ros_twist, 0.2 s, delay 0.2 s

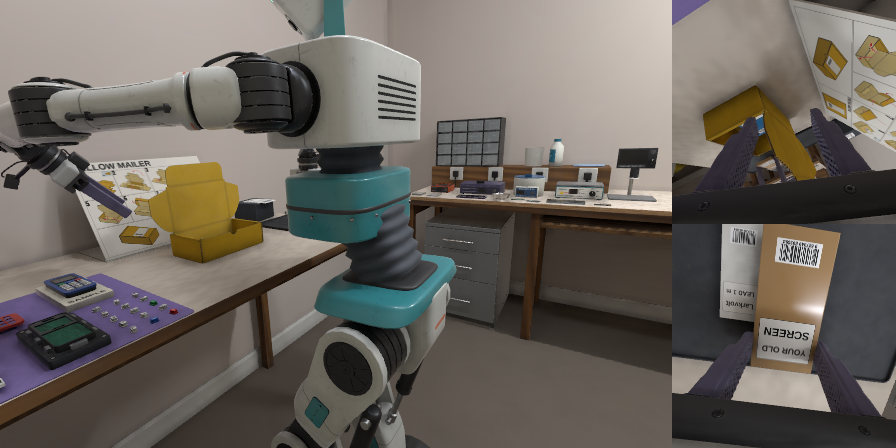R 384 -287 48, 0 0 -100, -100 1 0, 72. L 610 209 157, 0 -71 -71, 94 -24 24, 64. Base. Camera -343 623 300, 55 -80 -23, -83 -56 -4

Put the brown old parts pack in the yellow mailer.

right_twist: {linear: {x: 0.177, y: 0.155, z: 0.099}, angular: {x: 0.00, y: -0.10, z: 0.03}}
right_gripper: {position: 0.066}
left_twist: {linear: {x: 0.000, y: 0.000, z: 0.000}, angular: {x: 0.00, y: 0.00, z: 0.00}}
left_gripper: {position: 0.064}
cmd_vel: {linear: {x: 0.000, y: 0.000}, angular: {z: 0.00}}
